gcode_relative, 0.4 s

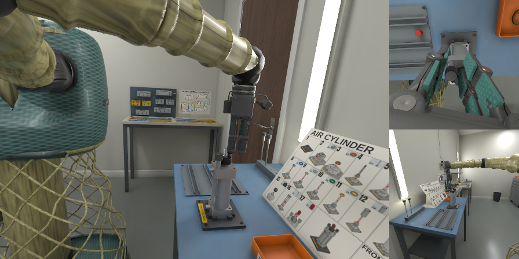R 678 -387 220, -1 0 -100, -34 -94 1, 26. Base. Camera 471 -862 376, 16 96 -22, 99 -15 6

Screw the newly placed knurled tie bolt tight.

G91 G1 X-1.4 Y13.4 Z0.0 A0.2 B-0.3 C46.1 S25.9
